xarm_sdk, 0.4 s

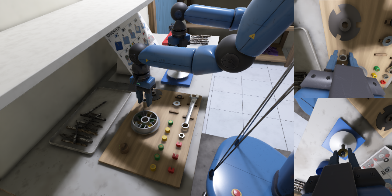R 518 -72 109, 0 0 -100, 49 87 0, 31. L 542 211 38, 0 0 -100, -100 -1 0, 34. Base. Camera 164 693 544, 47 -62 -62, -84 -54 -9
right.set_servo_cartesian([517.6, -72.1, 108.6, -179.9, 0.0, 150.7])
right.set_gripper_position(284)
left.set_servo_cartesian([542.1, 210.6, 38.3, 180.0, 0.1, -89.4])
left.set_gripper_position(312)
base.move(0.0, 0.0, 0.0)

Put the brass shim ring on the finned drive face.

right.set_servo_cartesian([518.4, -72.4, 88.2, -180.0, 0.1, 150.7])
right.set_gripper_position(209)
left.set_servo_cartesian([541.8, 210.6, 38.4, 180.0, 0.1, -89.4])
base.move(-0.1, 0.1, 0.0)
